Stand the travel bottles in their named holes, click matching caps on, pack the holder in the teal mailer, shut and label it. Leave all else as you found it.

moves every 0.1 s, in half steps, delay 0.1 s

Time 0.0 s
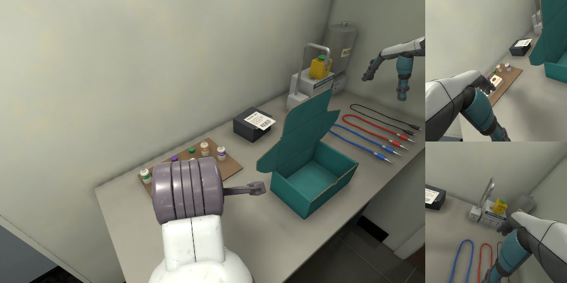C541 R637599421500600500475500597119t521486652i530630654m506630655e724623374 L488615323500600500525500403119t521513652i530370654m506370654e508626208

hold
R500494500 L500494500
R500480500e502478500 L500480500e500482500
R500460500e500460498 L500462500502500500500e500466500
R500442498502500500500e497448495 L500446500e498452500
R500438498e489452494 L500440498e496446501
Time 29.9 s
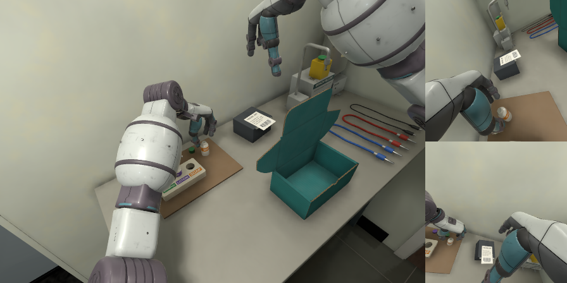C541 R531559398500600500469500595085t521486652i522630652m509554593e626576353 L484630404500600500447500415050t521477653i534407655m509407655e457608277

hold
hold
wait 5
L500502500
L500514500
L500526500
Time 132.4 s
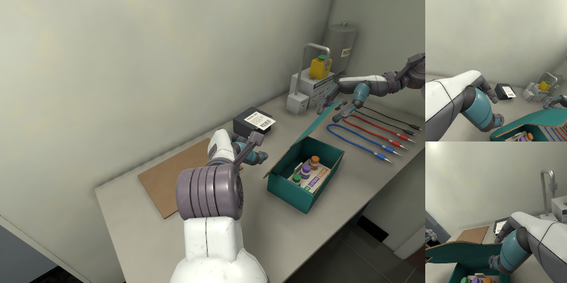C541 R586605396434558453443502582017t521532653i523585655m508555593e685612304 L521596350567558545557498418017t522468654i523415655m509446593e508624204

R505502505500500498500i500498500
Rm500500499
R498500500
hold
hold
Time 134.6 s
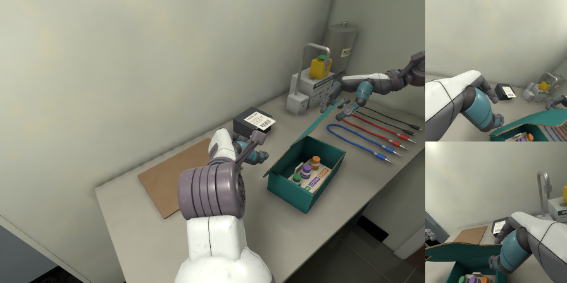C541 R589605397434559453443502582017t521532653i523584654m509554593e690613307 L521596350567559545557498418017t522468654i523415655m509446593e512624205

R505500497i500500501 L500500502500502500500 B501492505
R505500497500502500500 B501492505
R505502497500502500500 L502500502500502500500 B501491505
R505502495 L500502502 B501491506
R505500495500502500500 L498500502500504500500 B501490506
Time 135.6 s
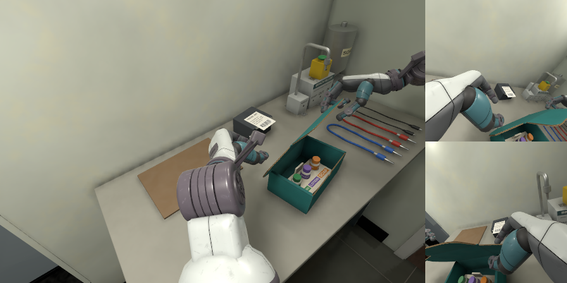C541 R589605398434559453443502582018t521531653i523584654m509554593e695617311 L521596350567559545557498418017t522468654i523415655m509446593e518622205

R505502495498502500500 L499500504500504500500 B501489507
R503500494500502500500 B501488507
R505500495500504500500 L497498504500504500500 B502488508
R507500495500504500500 B502488508
R505500495i499499499 L500500502500504500500 B502488508
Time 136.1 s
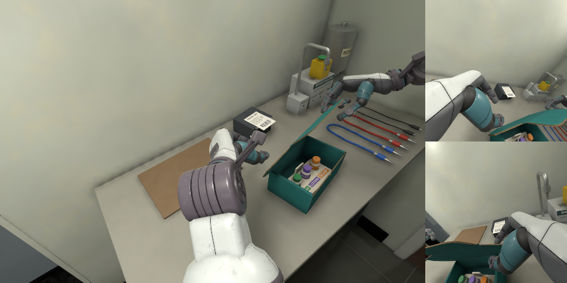C541 R589605397434559453443502582018t521531653i523585655m509554593e699619314 L521596350567559545557498418017t522468654i523415655m509446593e522622206

R503500494500502500500 L500504502 B501488507
R505500495500504500500 L500500502500502500500 B501488507
R507500495 L500500502500502500500 B501489507
R507500495500502500500 L500500502500504500500 B501489507
R505500495500502500500 B501489507
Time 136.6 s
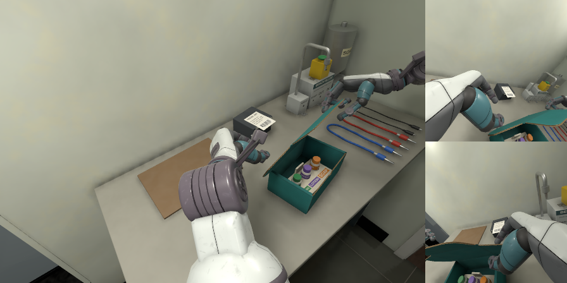C541 R590605398434559453443502582017t521531653i523584655m509554593e702620317 L522596351567558545557498418017t522468654i523415655m509446593e526621207

R503502494500504500500 L499500504500504500500 B501489507
R505500495 B502489507
R505500495500502500500 L500498502 B502490507
R505500497500502500500i500500501 L498500502498502500500 B501490506
R503500496 B501491506
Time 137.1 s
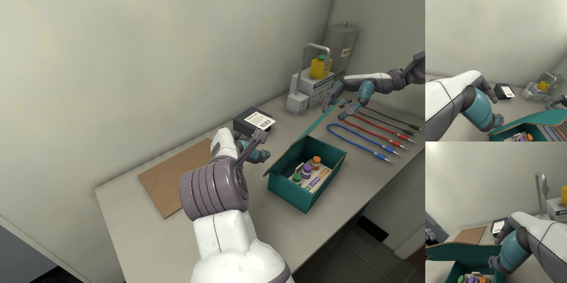C541 R590605398434559453443502582017t521531653i523584654m509554593e705622320 L522596351567558545557498418017t522468654i523415655m509446593e529620208

R503498494500502500500 L500500502500502500500 B501491505
R503498494500502500500i500500499 L502500502502502500500 B501492506
R503502496500502500500 L500500502500502500500 B500492505
R502500498500502500500 L498500502500502500500 B501493505
R503500496 L498500500500502500500 B501494504
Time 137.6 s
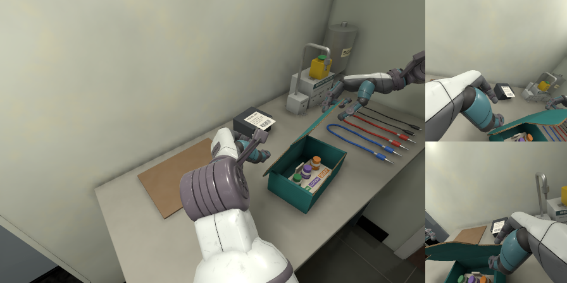C541 R590605398435559453443502582018t521531653i523585655m509554593e707623322 L522596351567559545557498418017t522468654i523415655m509446593e532620208

R503500496500502500500 L500502502500502500500 B501494503
R502502498 B500495503
B500496503
R502498498 L500498500500502500500 B500497503
R501498496500502500500i500499500 B501497502
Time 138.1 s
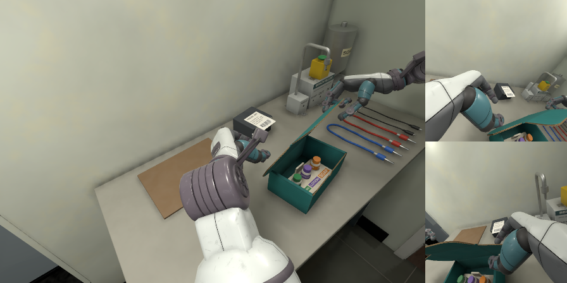C541 R590605398434559453443502582018t521531653i523585654m509554593e709624324 L522596351567559545557498418017t522468654i523415655m509446593e534619209

R500500498 B501497501
hold
hold
hold
L500500498
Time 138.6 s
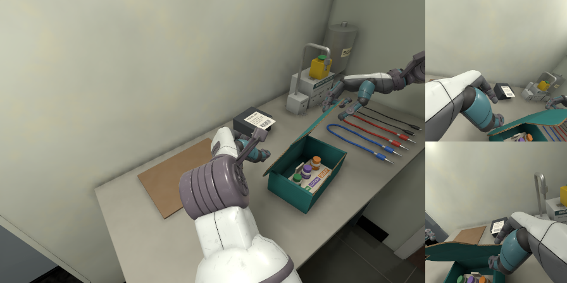C541 R591605398434559454444502583018t521531653i523584655m509554593e709624325 L523596352568559545556498417017t522468654i523415655m509446593e535619209

hold
hold
hold
hold
hold
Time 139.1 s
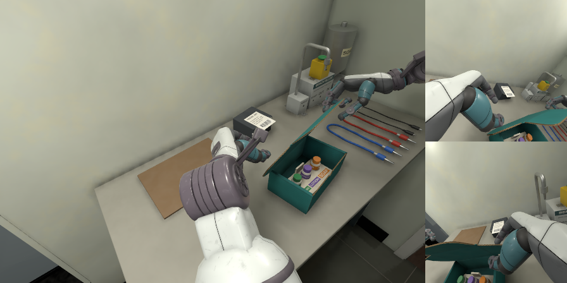C541 R590605398434559454444502583018t521531653i523584655m509554593e709624325 L523596351568559545556498417017t522468654i523415655m509446593e535619209

R496496499504496503500 L505490493500500502500t500497500i500503500
R494494499505494507500 L514482484497498506500t500496499i500503499
R492492497507492507500 L531482466494494515500t500491498i500507498m500500498
R492492497507492507500 L548490448491492523500t500499500i500501500m500499500
R492490497507492509500 L564494435490492527500m500500501
R492490497507492509500 L569494429488490529500m500500501
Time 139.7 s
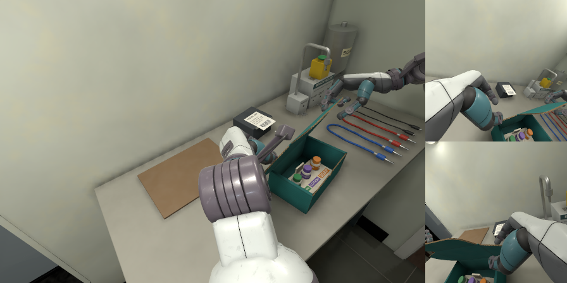C541 R589604398434559453440496580017t521531653i523584655m509554593e708624325 L528594345560566545559500420008t522462653i523420654m509446592e533619203

R492492497507492507500 L574506436485490530500
R492490499509490507500 L576512450485490532500
R492492499507490507500 L576526475485492532500
R490494499507492509500 L576536495485492532500
R488496496507492509500 L574550521485492530500
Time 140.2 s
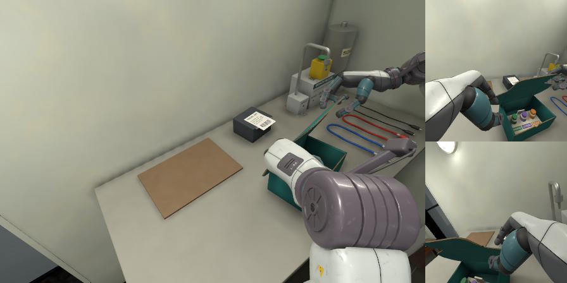C541 R587601397434557452434487574017t521531653i523584655m509554593e705624325 L544596331536583542566509425012t522465653i523418655m509446593e531620193

R485502494507492507500 L573560539488490529500
R478510487505494505500 L571566553488490527500
R471520480 L569566557488492527500
R471524476 L562562558488492525500e536512572
R475520480 L557558553491492523500e535508566
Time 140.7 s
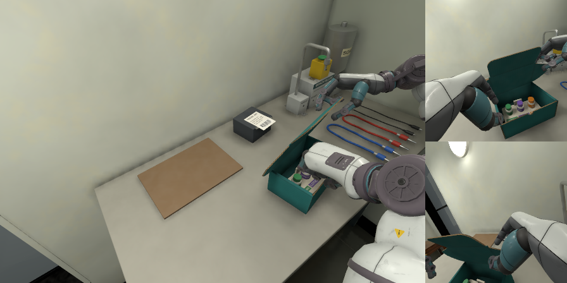C541 R582602395434556451431480569017t521531653i523584655m509554593e702626323 L561611339511593534568518429012t522465653i523418655m509446593e538624207

R484512487t500504500i500496500 L545548541493494519500
L534536527496496514500
Ri500496500 L516538514497498508500
Rt500503500i501496500 L505546505t500497500i500502500
Ri501496500 L498550500t500494500i500505500
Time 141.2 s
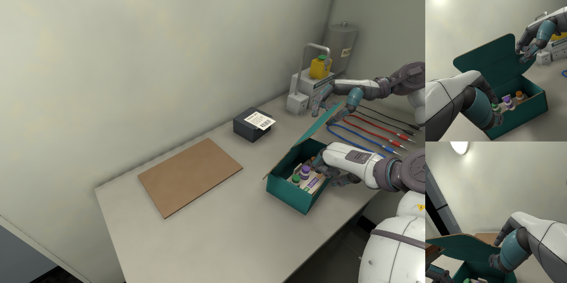C541 R579605392434556451431479570012t522535653i523580655m509554592e700627321 L571623348495595529568524431012t522465653i523418655m509446593e545626219

Rt500503500i501496500 L498544500
Rt500503500i500496500 L498526500t500495500i501505500
Rt500503500i500496500 L500510500t500495500i501505500
Rt500503500i500496500 Lt500495500i501505500
Rt499503500i500496500 Lt499495500i500505500
